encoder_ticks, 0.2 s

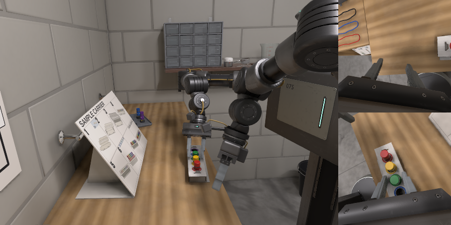R joints 88 44 -84 130 -64 -12 -68, 470 -132 57, 26 48 -84, 88 -48 0, 39. L joints 123 6 -117 121 -69 -2 -17, 499 106 102, 39 12 -91, -53 -78 -33, 63. Torso joints 604. Camera 767 584 483, -25 -92 -31, -96 27 -3
3047,2543,1089,3524,1320,1914,1271,39,3444,2117,721,3422,1258,2024,1859,63,604

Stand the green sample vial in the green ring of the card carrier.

3048,2543,1089,3525,1320,1913,1271,44,3444,2117,721,3422,1258,2024,1859,63,604
